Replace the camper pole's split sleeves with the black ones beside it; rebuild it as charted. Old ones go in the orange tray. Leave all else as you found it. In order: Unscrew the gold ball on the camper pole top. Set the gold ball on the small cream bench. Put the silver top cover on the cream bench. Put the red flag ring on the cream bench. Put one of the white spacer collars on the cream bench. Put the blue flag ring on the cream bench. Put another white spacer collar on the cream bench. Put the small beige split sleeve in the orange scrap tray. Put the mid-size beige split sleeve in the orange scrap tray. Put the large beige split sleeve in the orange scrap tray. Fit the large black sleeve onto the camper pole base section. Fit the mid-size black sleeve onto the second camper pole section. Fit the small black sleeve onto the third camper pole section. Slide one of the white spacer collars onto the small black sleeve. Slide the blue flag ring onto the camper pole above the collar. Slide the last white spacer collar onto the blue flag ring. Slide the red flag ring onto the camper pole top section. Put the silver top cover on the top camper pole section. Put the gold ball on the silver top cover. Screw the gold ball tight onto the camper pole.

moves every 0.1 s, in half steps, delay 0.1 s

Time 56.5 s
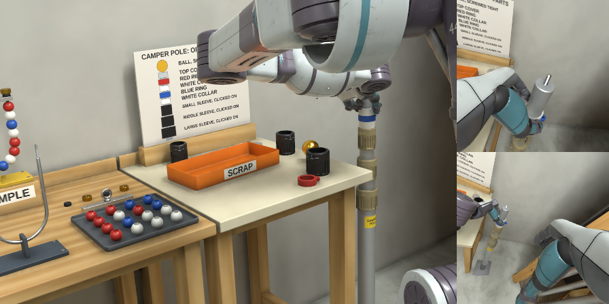C517 R654552620500600501483499598119t521486652i530630654m506630655e749479523 L597602674547571553575500434024t522473653i522411654m509446587e491545577

Lm500500496
L498496501
L501476502m500500496
L501450502e495472506
L500420500e491454508
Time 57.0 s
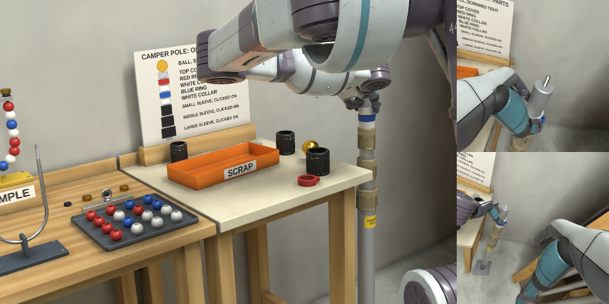C517 R654552620500600501483499598119t521486652i530630654m506630655e749479523 L597600674547571553575500434024t522473653i522411654m509446582e491544577

L499402498m500498498e489448508
L500402500e491448508
L499414498e493454507
L488422496e481458501
L470432489e468462493
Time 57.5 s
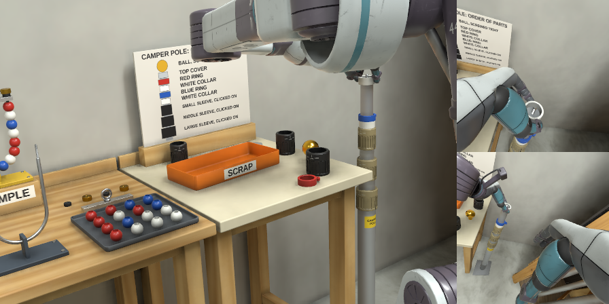C517 R654552620500600501483499598119t521486652i530630654m506630655e749478523 L597577674547570553575500434025t522473653i522411654m509444578e488531579

L437462473e438478475
L407496457500498500500e414496457
L395534451500492500500e413516448
L401560452500488500500e425530448
L408580455498486501500e437538449
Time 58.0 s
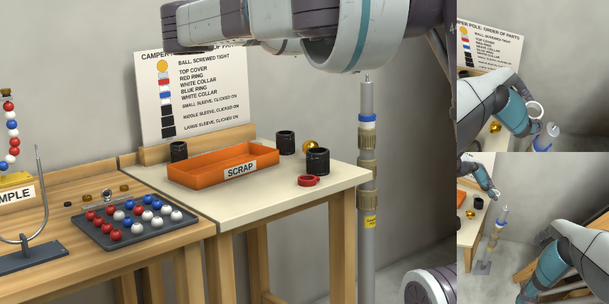C517 R654552620499600501483499598119t521486652i530630654m506630655e749479523 L578570665545570555577500436025t522473653i522411654m509444578e471527571

L413588458498486501500e443542450
L414586457500486500500e447542449
L413588456500484500500e452542448
L410584458500484500500e455538446
L413584458498484501500e458536446
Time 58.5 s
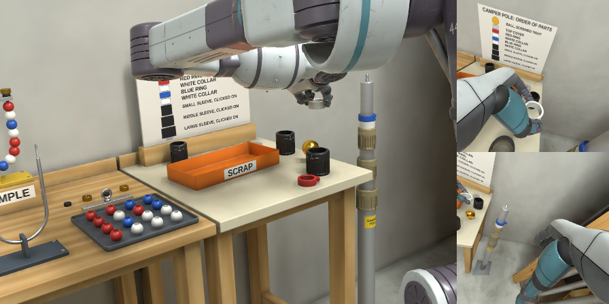C517 R654552620499600501483499598119t521486652i530630654m506630655e750479523 L554593653537570560585500447025t522473653i522411654m509444578e455538556

L413588458498484501500e462534446
L417586458500484500500
L433580466500488500500e474562438
L450582474500490500500e486588434
L467576484e500590441
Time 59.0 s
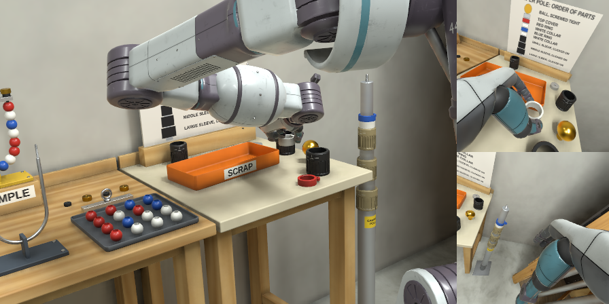C517 R654552620500600501483499598119t521486652i530630654m506630655e749479523 L531615642529571564591500459025t522473653i522411654m509444578e445550540

L480566492500496500500e509580450
L491552497e514564464
L499540498e512540479
L500526500e511526488
L502520499e509522489
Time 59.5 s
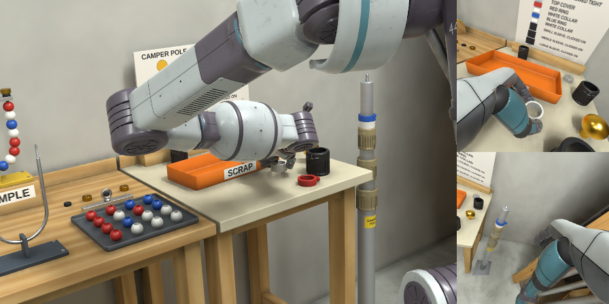C517 R654552620500600501483499598119t521486652i530630654m506630655e749479523 L526632640527571565592499462025t522473653i522411654m509444578e447569529

L502514499
hold
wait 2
L500500500t500492499i501508499
L500498500t500501500i500501500
Li500499500
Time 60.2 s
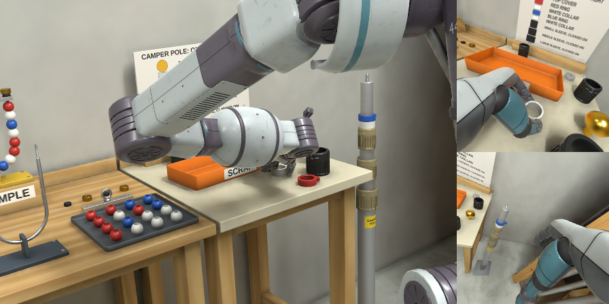C517 R654552620500600501483499598119t521486652i530630654m506630655e749479523 L526634640527571565593500462025t522473653i522411655m509444578e448572527

hold
Lt500500499i500499500
Lt500501500i500499500
Lt500505500i499495500m500500501
L500496500t500509500i499491500m500501506
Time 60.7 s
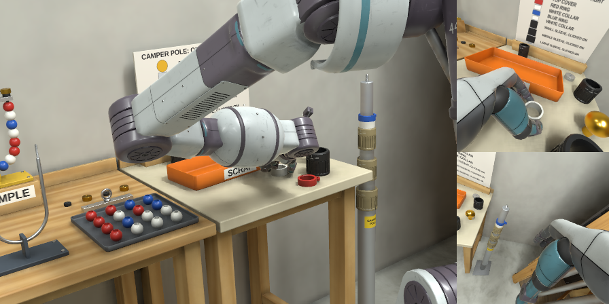C517 R654552620500600501483499598119t521486652i530630654m506630655e749479523 L526634640527571565593500462029t522476653i522408655m509444578e448572527

L498480494i500492500m500502509
L495460489m500502509
L495446486m500500507e482476495
L495442486m500500505e482472498
L506440491500502500500t500502500i500499500m500500504e487476502
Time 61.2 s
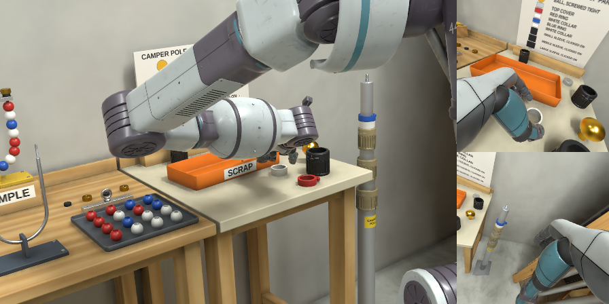C517 R654552620500600501483499598119t521486652i530630654m506630655e749479523 L525625637527571565593500462041t522484653i522400655m509446590e445569526

L520444498500504500500e496484512
L549452515500508500500e514492531
L577464530500514500500e535502551
L599470541500516500500e552506564
L607478545500516500500e560508568
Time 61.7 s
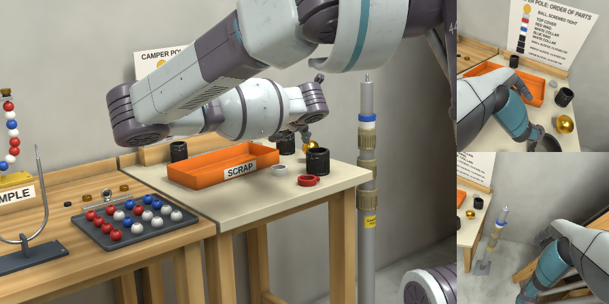C517 R654552620500600501483499598119t521486652i530630654m506630655e749478523 L538612641532571563589500455043t522486653i522399655m509446593e447565532

L612476549500518500500e565504569
L612478546500518500500e567502565
L610474546500518500500e569498564
L608478547500518500500e569496561
L601482547502516499500e568498555
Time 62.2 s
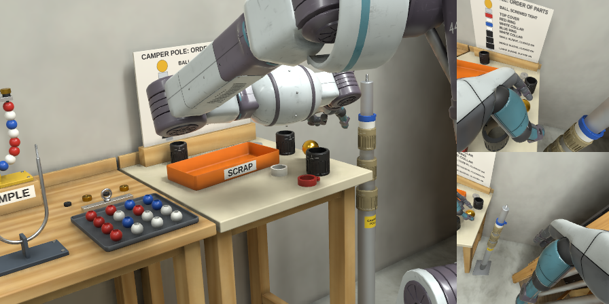C517 R654552620500600501483499598119t521486652i530630654m506630655e749478523 L569606654542571557581500441043t522486653i522399655m509446593e465566551

L590488545502512499500e565496548
L570496541500508500500e557498536
L553502541502506499500e551500528
L543510541e548504523
L539516541t500497500i500502500e549504522
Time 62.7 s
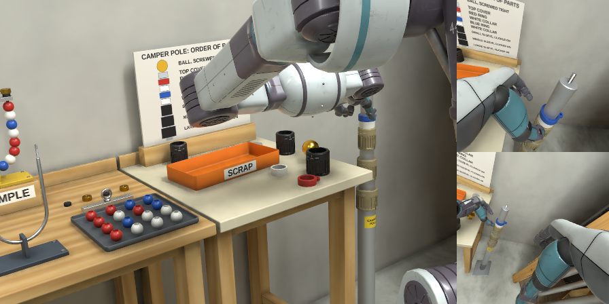C517 R654552620500600501483499598119t521486652i530630654m506630655e749478523 L590604666547571553575500434043t522486653i522399655m509446593e482565564

L535516539t500494500i500505500
L527512532t500491500i500508500
L515508519t500489500i501510500
Lt499500500i500501500
Lt500495499i500506499m500500498
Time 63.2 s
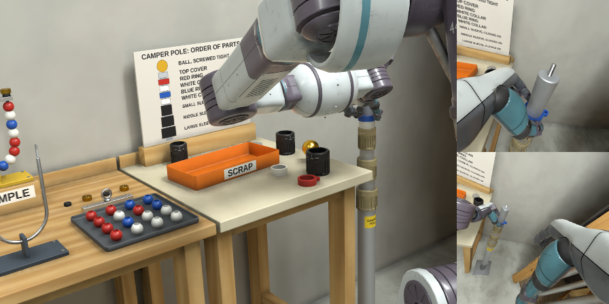C517 R654552620500600501483499598119t521486652i530630654m506630655e749478523 L597607674547571553575500434029t522476653i522407655m509446593e493566568

Lt501490498i501511498m500501496
Lt501484497i502517497
Lt501485498m500500496
Lt501484498i502516497m500500496
Lm500500496
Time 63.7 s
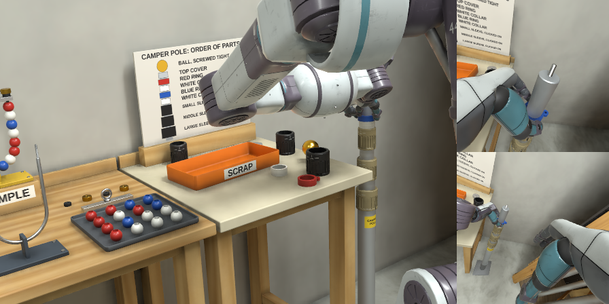C517 R654552620500600501483499598119t521486652i530630654m506630655e749478523 L597607674547570553575500434027t521475653i522410654m509446588e493566568

Lm500500496
Lm500500496
L500496500
L500474500m500500497
L498446501e492474513
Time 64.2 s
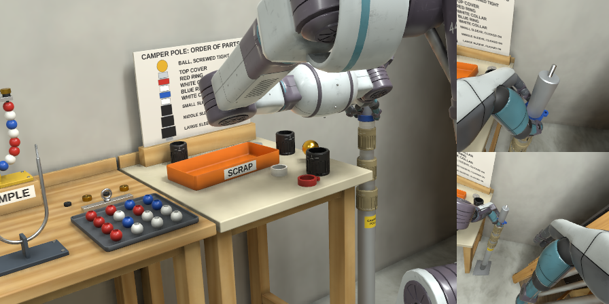C517 R654552620500600501483499598119t521486652i530630654m506630655e749478523 L597607674547571553575500434027t521475653i522409654m509446582e493566568

L500416500m500499498e489458520
L500398500e492452520
L501396502e495450521
L500406500m500499499e495454518
L495416496e493460515
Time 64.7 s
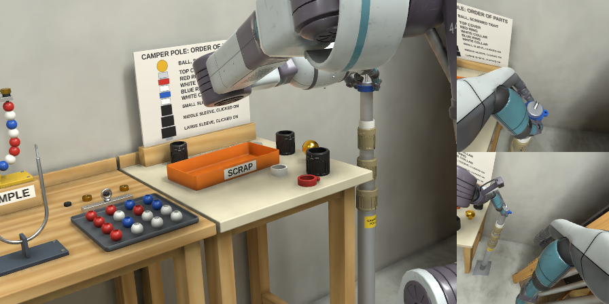C517 R654552620500600501483499598119t521486652i530630654m506630655e749478523 L597582674547570553575500434027t521475653i522409654m509445580e490556572

L487418492e484462509
L456446472e453476489
L424478450e422494464
L406512439500502500500e402510444
L398538434500504500500e396518428
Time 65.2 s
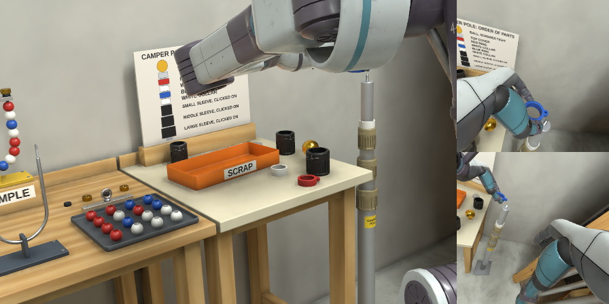C517 R655552620499600501483499598119t521486652i530630654m506630655e749479523 L585568666547570553575500434028t521475653i522409654m509445579e480549571

L401562435498506501500e397524418
L406572439500506500500e405524413
L410578441499506498500e410520406
L410576441499506498500e415514403
L409574439500506500500e419508401
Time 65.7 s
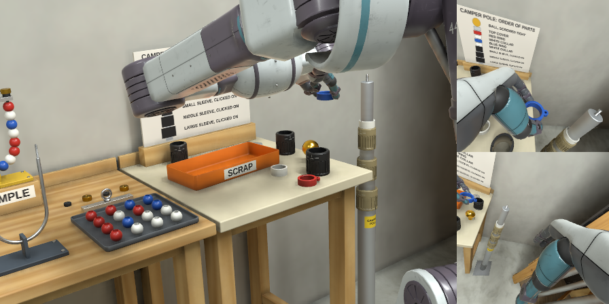C517 R654552620499600501483499598119t521486652i530630654m506630655e749479523 L559586649549570551572500431028t521475653i522409654m509445579e454554548

L408576437500506500500e425504399
L407572440500506500500e431498397
L410572441500506500500e437492395
L410574441499506498500e444488398
L411574442499506498500e451486402
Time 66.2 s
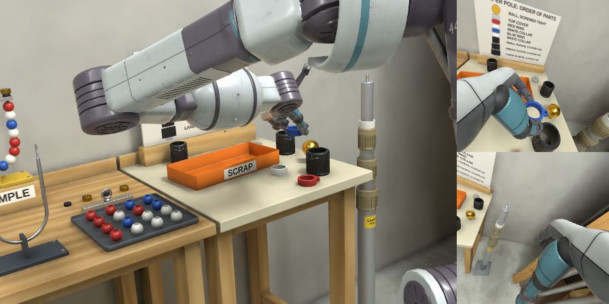C517 R654552620499600501483499598119t521486652i530630654m506630655e749479523 L535606632552571548568501427028t521475653i522409654m509445579e435555520

L423576449e466490419
L441572461500504500500
L463574475
L479572488
L492556496
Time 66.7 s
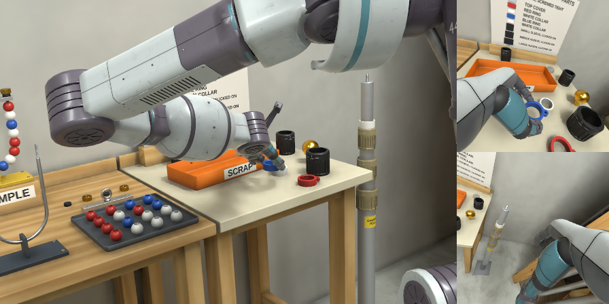C517 R654552620500600501483499598119t521486652i530630654m506630655e749478523 L519626621554571546565500424028t521475653i522409654m509445579e427554500

L499538498e505514504
L500526500
L500520500
L498510501
hold
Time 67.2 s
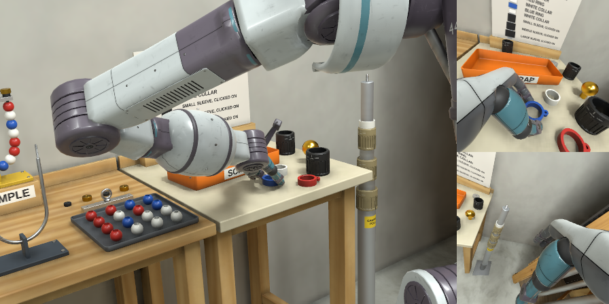C517 R654552620500600501483499598119t521486652i530630654m506630655e749479523 L518635620554570546565500424028t522475653i522409654m509445579e429558500

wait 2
Lt500492499i501508499
L500500500t500501500i500501500
Li500499500
hold
Lt500500499i500499500
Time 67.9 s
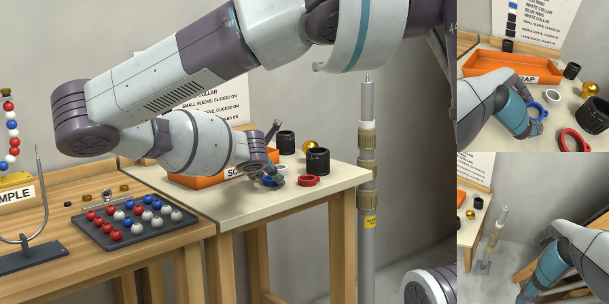C517 R654552620500600501483499598119t521486652i530630654m506630655e749479523 L518635620554571546565500424030t522477653i522408654m509445579e429559500

Lt500501500i500499500
Lt500505500i500495500m500500501
L500496500t500509500i500489500m500501506
L497478495i499488500m500500507
L493458493t500504500i500494500m500500507
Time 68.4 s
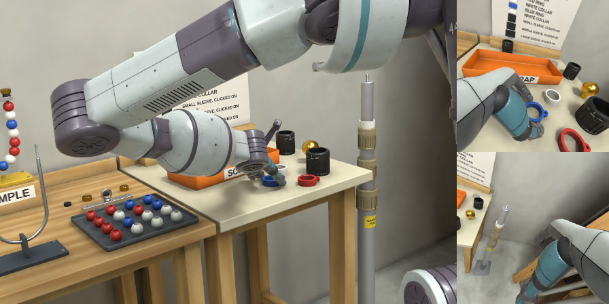C517 R654552620500600501483499598119t521486652i530630654m506630655e749479523 L518634620554571546565500424040t522484653i522400654m509445582e429558500

L489446491i499500500m500500507
L492442491t499498500i500502500m500501507e483460490
L500438497t499496500i500502500
L518442509t500493500i501505500m500500501
L548462527498498501500t500499500i500501500m500500501
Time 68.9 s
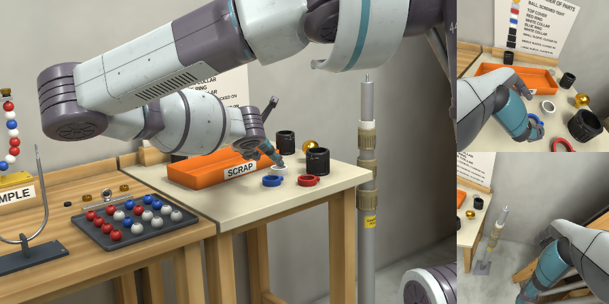C517 R654552620500600501483499598119t521486652i530630654m506630655e749478523 L517619619554570547566500424041t521484653i521398654m509446592e425550497

L579472547500496500500t500502500i500501500e536534580
L600482560500494500500e554546602
L606486565500494500500e569550606
L609486566500494500500e579546606
L609486563500494500500e585542604
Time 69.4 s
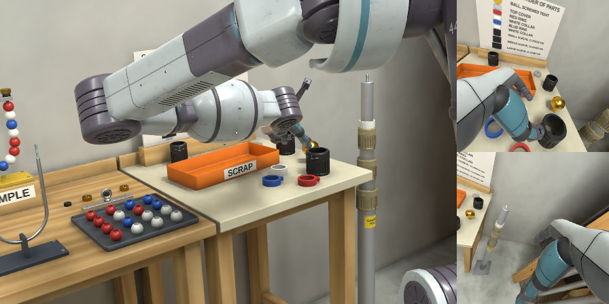C517 R654552620500600501483499598119t521486652i530630654m506630655e749478523 L540612633552570549569500427041t521484653i521400654m509446593e435559518

L609488563501492502500e591540600
L608486564501492502500e598534595
L609486566500494500500e602526590
L607490562500494500500e604522583
L598492561501494502500e600516574
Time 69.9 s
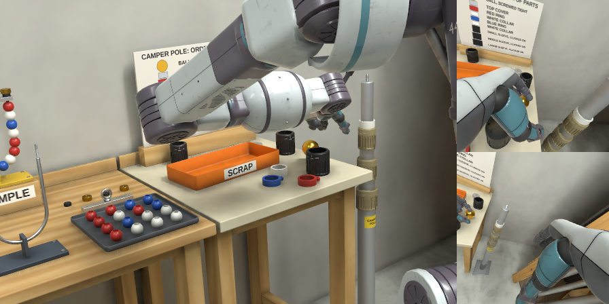C517 R654552620500600501483500598119t521486652i530630654m506630655e749478523 L570609651549571551573499431041t521484653i521400654m509446593e460568545

L586494557e593512560
L569502550500496500500e577508544
L552506544e563504534
L544512542e554504528
L540516543t500498500i500502500e550504523
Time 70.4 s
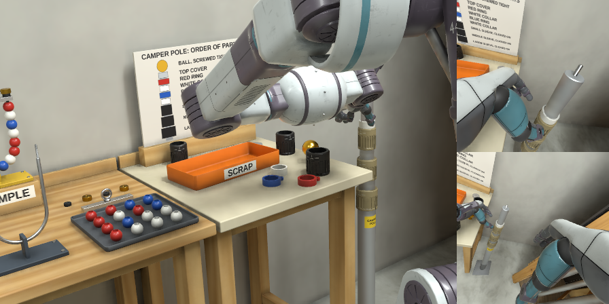C517 R654552620500600501483499598119t521486652i530630654m506630655e749478523 L590609665547571553575499434041t521484653i521400654m509446593e483571561

L535516539t500495500i500505500e545504520
L527512532t500491500i500508500e537502515
L514508517t500489500i501510500
L503502505t500490500i501510500
Lt500499500i500503500m500500499
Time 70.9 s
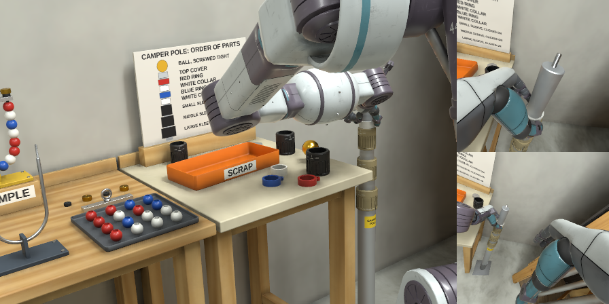C517 R654552620500600501483499598119t521486652i530630654m506630655e749478523 L597612674547571553575500434027t521475653i522409655m509446593e494571566

Lt501494499i501507499m500500497
Lt501487497i502513497m500501496
Lt501485497i502514497m500500496
Lt501484497i502516497m500500496
Lm500500496
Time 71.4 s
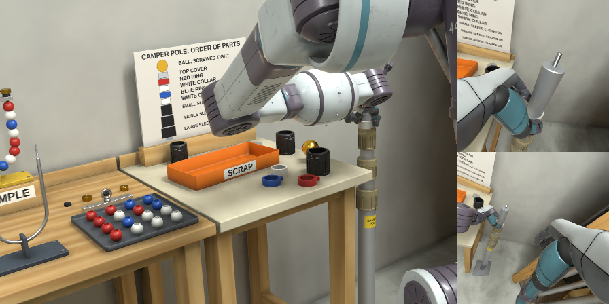C517 R654552620500600501483499598119t521486652i530630654m506630655e749478523 L597612674547571553575500434024t522474653i522412654m509446588e494572566

Lm500500496
Lm500500496
L500496500
L501476502m500500496
L501448502e494478512
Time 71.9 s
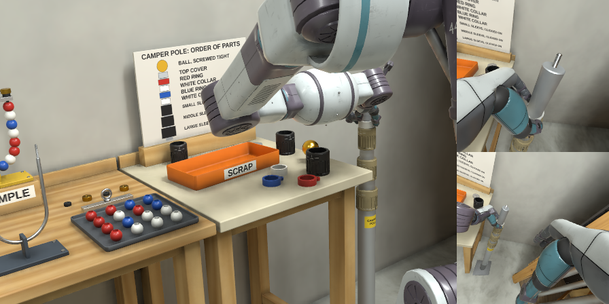C517 R654552620500600501483499598119t521486652i530630654m506630655e749478523 L597611673547571553575500434024t522474653i522412654m509446583e494572566

L500418500e490464517
L500398500m500499498e490456521
L500390500e492452523
L500396500e493452522
L501404502e497456519
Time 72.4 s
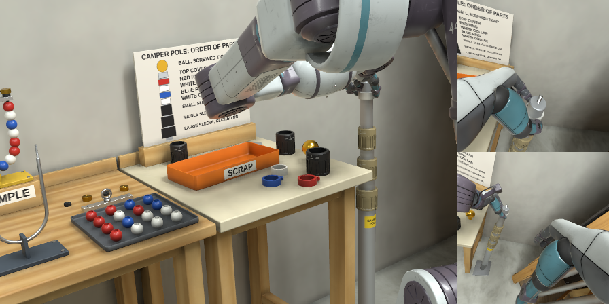C517 R654552620500600501483499598119t521486652i530630654m506630655e749479523 L597587673547571553575500434025t522474653i522412654m509445579e492562570

L497414500e494460516
L481428487e477468506
L456444475e454476490
L426474457e426492467
L404506443e403506445
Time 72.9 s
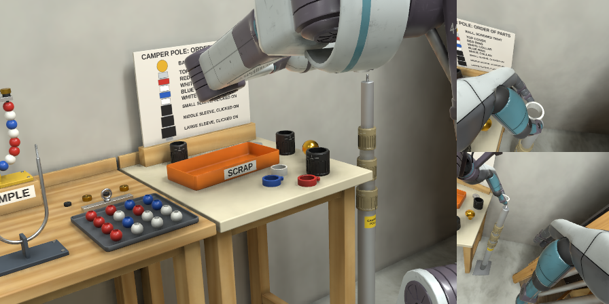C517 R655552620499600501483499598119t521486652i530630654m506630655e749479523 L590567670547571553575500434025t522474653i522412654m509445579e486553572

L395536437e398518430
L398550437e401522420
L402558439e405520415
L404562440e409516412
L404564440e415512406
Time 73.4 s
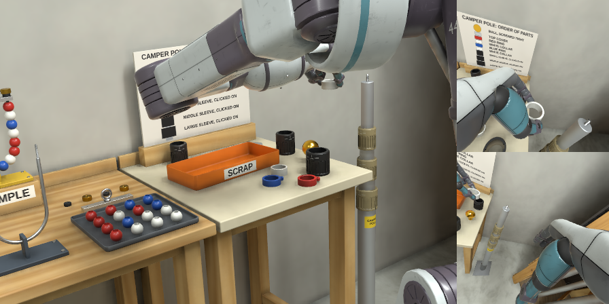C517 R654552620499600501483499598119t521486652i530630654m506630655e749479523 L563578652547571553575500434025t522474653i522412654m509445579e460556553

L403562441500500500500e420506402
L402560439e422498398
L402562439e426494398
L403560441e432488396
L404562440e440482396
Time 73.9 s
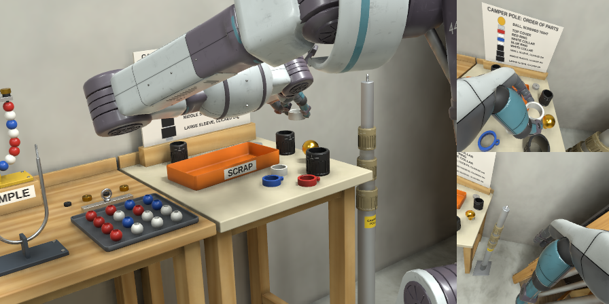C517 R654552620499600501483499598119t521486652i530630654m506630655e750479523 L536595636547571553575500434025t522474653i522412654m509445579e439557526

L406558441e445474397
L403560441e452470399
L403562441e458468400
L406562441e465468407
L422562452e477476428
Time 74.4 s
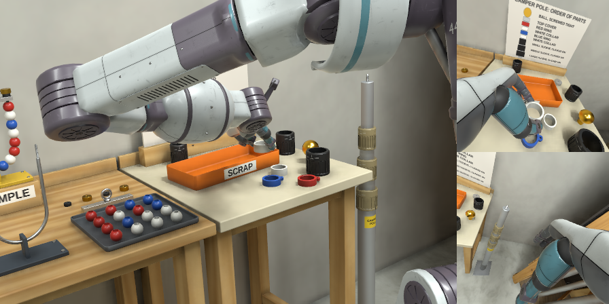C517 R654552620499600501483499598119t521486652i530630654m506630655e749479523 L510611619547571553575500434025t522474653i522412654m509445579e425551498

L440566463e487488450
L462566477e498504472
L479568488e505518489
L492554496
L497536500
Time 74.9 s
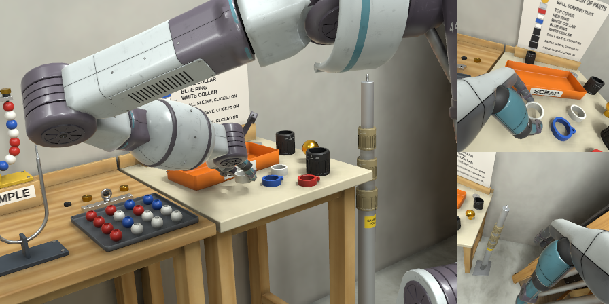C517 R654552620500600501483499598119t521486652i530630654m506630655e749478523 L498629612547571553575500434025t522474653i522412654m509445579e422549485

L500524500
L499520498
L500510500
L500502500
L500502500
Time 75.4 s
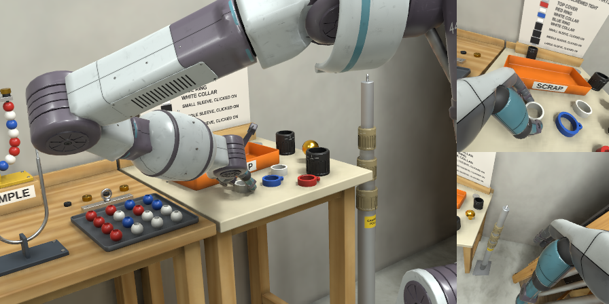C517 R654552620500600501483499598119t521486652i530630654m506630655e749478523 L498634612547571553575500434025t522474653i522412654m509445579e423552486

hold
Lt500488498i502511498m500499500
L500500500t500496499i501504499m500499500
Lt500501500i500499500m500501500
Lm500501500
Lt500501500
Lt500501500i500499500
Lt500503500i499497500
Lt500507500i499492500m500500504
L500496500t500508500i499491500m500500507
L497476495m500502509
L492456491m500500509
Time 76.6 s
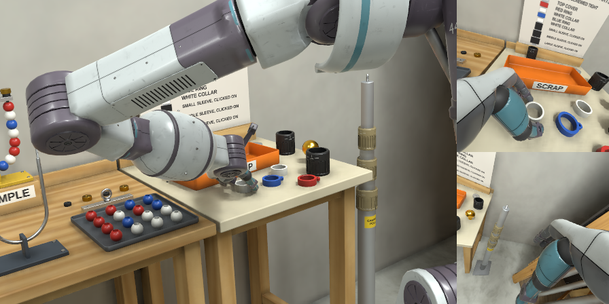C517 R654552620500600501483499598119t521486652i530630654m506630655e749478523 L498634612547571553575500434037t522482653i521403655m509446582e423552486

L489444488t500501500m500500507
L495440489e485458489
L506438498t499503500i500497500
L527444511t500503500
L561462531i500497500
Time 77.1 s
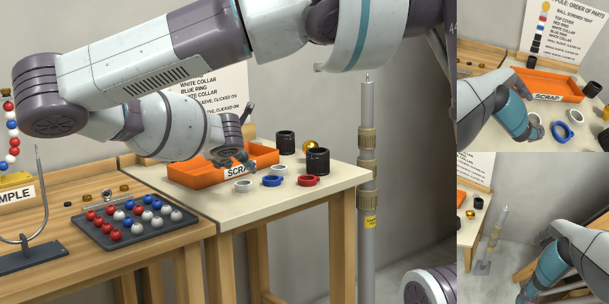C517 R654552620500600501483499598119t521486652i530630654m506630655e749479523 L497620609547571553575500434042t522485653i521400655m509446592e420544482

L588484549t500501500
L606494561e544566598
L612494566e554564609
L613494565e564564609
L614496562e570560605
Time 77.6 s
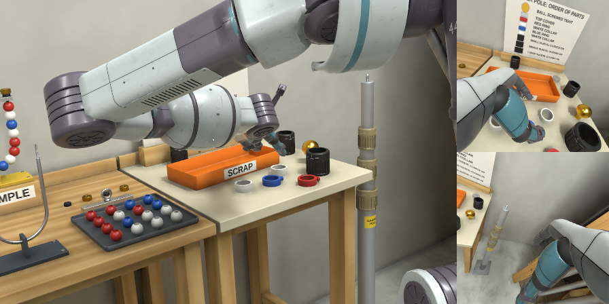C517 R654552620500600501483499598119t521486652i530630654m506630655e749478523 L520614623547571553575500434045t521487653i521397655m509446592e428556503

L612494563e578554602
L612494563e584548600
L612496563e589542596
L615496564e594536593
L613494565e599528587
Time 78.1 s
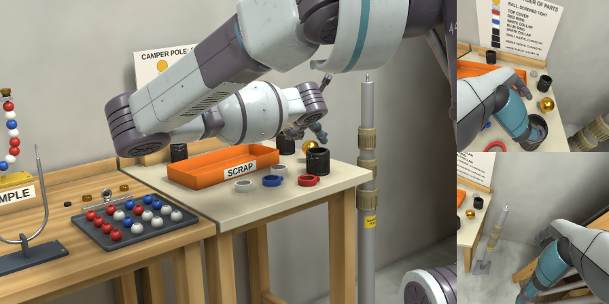C517 R654552620500600501483500598119t521486652i530630654m506630655e749478523 L551612640547571553575500434045t521487653i521397655m509446592e450570531

L611496562e600522581
L606498561e599518572
L597502559e595514563
L579510554e583510549
L561518550e570508537
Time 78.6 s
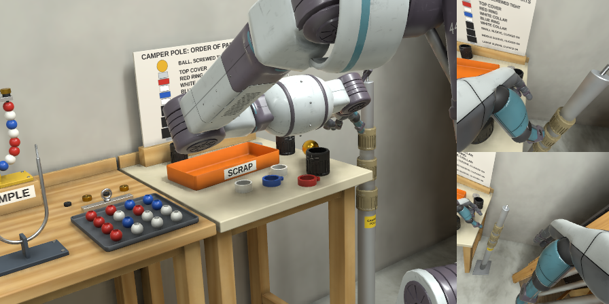C517 R654552620500600501483499598119t521486652i530630654m506630655e749478523 L581611658547571553575500434045t521487653i521397655m509446592e476576553

L549526549e561508528
L543528548t500497500i500502500e556508524
L536528541t500494500i500505500e550506519
L527524532t500491500i500509500
L514512520t500489500i501510500
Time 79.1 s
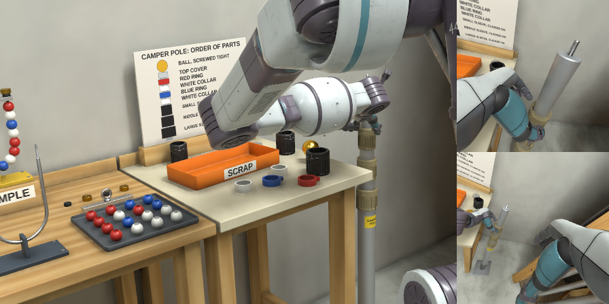C517 R654552620500600501483499598119t521486652i530630654m506630655e749478523 L595618671547571553575500434042t521485653i521399655m509446592e494578561

Lt500489500i501511500
Lt500498500i500503500
Lt501489498i502513498m500500497
Lt502476495i504524495m500501496
Lt502471493i504529493
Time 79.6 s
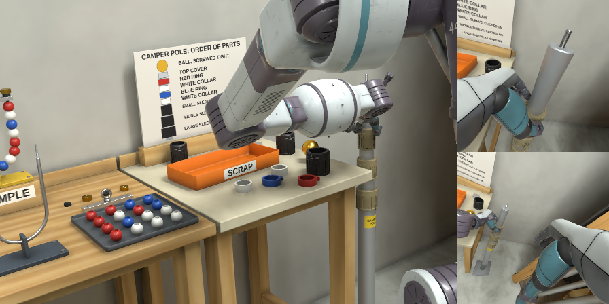C517 R654552620500600501483499598119t521486652i530630654m506630655e749478523 L597619674547571553575500434030t521478653i522407655m509446592e497578562

Lm500500496
Lt503467492i505532491m500500496
Lm500500496
Lt503468492m500500496
L500498500
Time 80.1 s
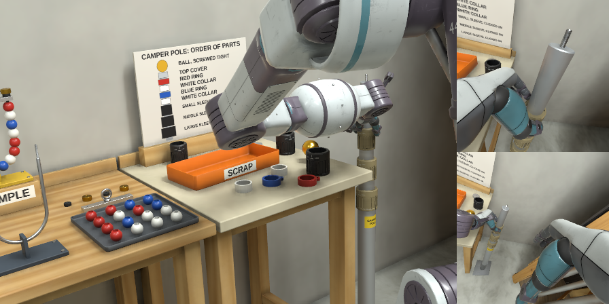C517 R654552620500600501483499598119t521486652i530630654m506630655e749478523 L597619674547571553575500434028t522476653i522409655m509447585e497578562

L500488500m500500496
L500476500
L500458500t503469492i504531492m500499498
L499446498e489476512
L499424498t503470492i504530492m500498499e488466521
